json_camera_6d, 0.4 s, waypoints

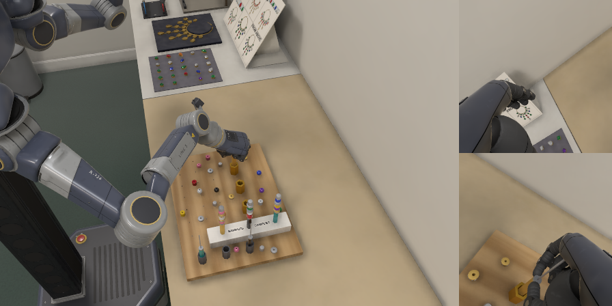R 16 6 1168, 0 54 84, 97 -20 12, 2, tips 18 34 107, 18 56 109, 6 45 63, -10 43 56, -22 42 51. L -148 -480 1184, 1 67 74, -97 18 -15, 96, tips 15 12 123, 21 -106 124, 4 -106 125, -13 -107 122, -28 -104 102. Base. Camera 974, -1 -67 -74
{"right": {"position": [0.016, 0.006, 1.168], "rotation": [-0.232, -0.817, 0.528, 0.973, -0.197, 0.123], "gripper": 0.002, "thumb": [0.018, 0.034, 0.107], "index": [0.018, 0.056, 0.109], "middle": [0.006, 0.045, 0.063], "ring": [-0.010, 0.043, 0.056], "little": [-0.022, 0.042, 0.051]}, "left": {"position": [-0.148, -0.480, 1.184], "rotation": [0.233, 0.721, -0.653, -0.972, 0.181, -0.147], "gripper": 0.096, "thumb": [0.015, 0.012, 0.123], "index": [0.021, -0.106, 0.124], "middle": [0.004, -0.106, 0.125], "ring": [-0.013, -0.107, 0.122], "little": [-0.028, -0.104, 0.102]}, "base": [0.000, 0.000, 0.000]}

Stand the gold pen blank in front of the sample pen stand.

{"right": {"position": [0.014, 0.022, 1.184], "rotation": [-0.231, -0.818, 0.526, 0.973, -0.197, 0.122], "gripper": 0.000, "thumb": [0.018, 0.040, 0.103], "index": [0.019, 0.049, 0.105], "middle": [0.006, 0.044, 0.063], "ring": [-0.010, 0.042, 0.056], "little": [-0.021, 0.041, 0.052]}, "left": {"position": [-0.148, -0.480, 1.184], "rotation": [0.233, 0.721, -0.653, -0.972, 0.181, -0.147], "gripper": 0.096, "thumb": [0.015, 0.012, 0.123], "index": [0.021, -0.106, 0.124], "middle": [0.004, -0.106, 0.125], "ring": [-0.013, -0.107, 0.122], "little": [-0.028, -0.104, 0.102]}, "base": [0.000, 0.000, 0.000]}
